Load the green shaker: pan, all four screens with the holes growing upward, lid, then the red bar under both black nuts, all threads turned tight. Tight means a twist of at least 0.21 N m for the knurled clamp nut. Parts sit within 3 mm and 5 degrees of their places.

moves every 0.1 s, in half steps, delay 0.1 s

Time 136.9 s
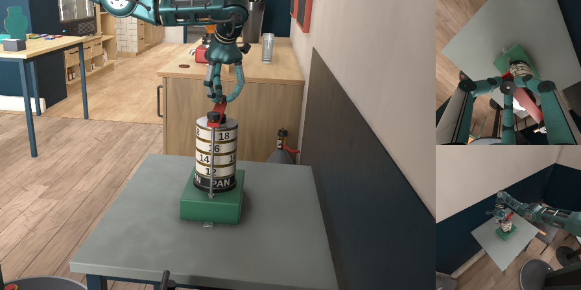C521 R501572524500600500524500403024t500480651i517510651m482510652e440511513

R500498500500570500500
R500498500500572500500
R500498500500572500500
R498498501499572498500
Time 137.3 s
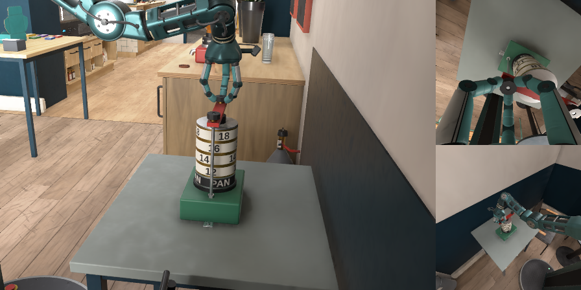C521 R501572524499600500481500402024t500480651i517510651m482510652e433525513

R498498501499564498500
R499498503502548499500
R501500502500484500500i474486483
hold
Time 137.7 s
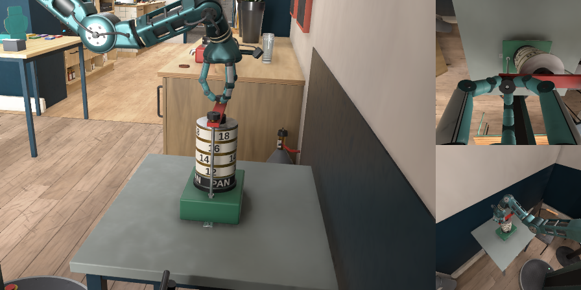C521 R500572524500600501443500418023t500478652i516510651m484509652e427533514

Rm526485482
hold
hold
R503498503t500514494i484491492m516490491
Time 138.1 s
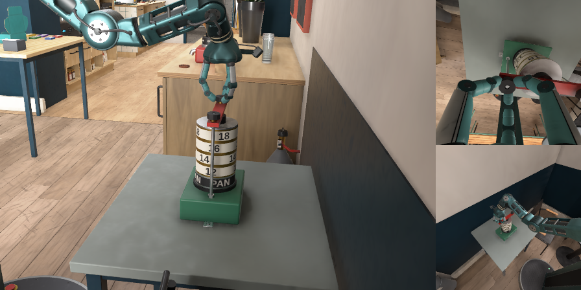C521 R500572524500600500454500411023t500478652i517510651m484509652e428531514

Rt500502499i497498499m503498499
Rt500499500i501500500m499500500
Rt500499500i501501500m499500500
Rt500498499i501501499m499501499
R501498502500500500500t500498500i501501499m499501499
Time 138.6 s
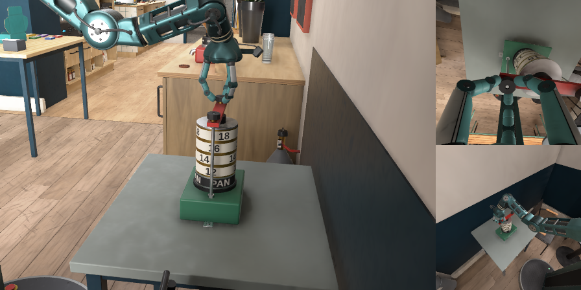C521 R500572524500600500454500411028t500476652i519511652m481511653e429530514

R499486503500506500500t500493500i507504500m493504499
R498472501500514500500t500487500i514508500m486508499
R498464501500526500500t500483501i516509501m483510500
R496462500500538500500t500482501i516509501m484509501
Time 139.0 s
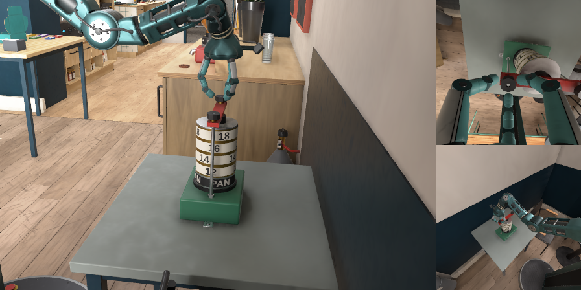C521 R501569524500600500450500414044t500468652i525515652m474515652e429530514

R474460499500546500500t500482500i516509500m485509500
R451458500500546500500t500485500i515508500m486508500
R423466500500536500500t500491500
R407474497498522501500m495503500
